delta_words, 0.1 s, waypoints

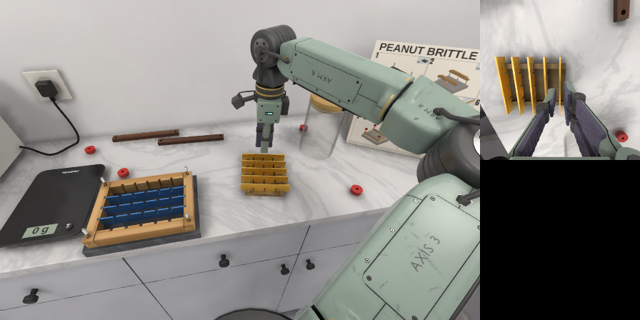R 66 382 476, 0 100 0, 4 0 100, 13. Base. Head 9 43. Camera 449, 0 68 73, 100 0 0

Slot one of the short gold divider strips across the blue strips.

R down 20 tipaway 0 B500500500 E499500
